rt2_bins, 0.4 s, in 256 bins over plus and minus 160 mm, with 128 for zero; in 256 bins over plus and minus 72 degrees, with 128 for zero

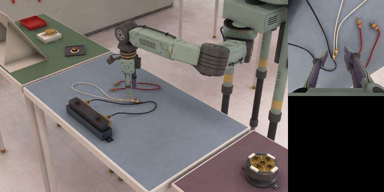R 625 -192 60, 0 0 -100, -69 -72 0, 49. Base. Camera 1411 983 938, -49 -68 -54, -80 60 -2

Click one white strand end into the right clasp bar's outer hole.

0 127 126 109 128 128 127 219 128 128 128
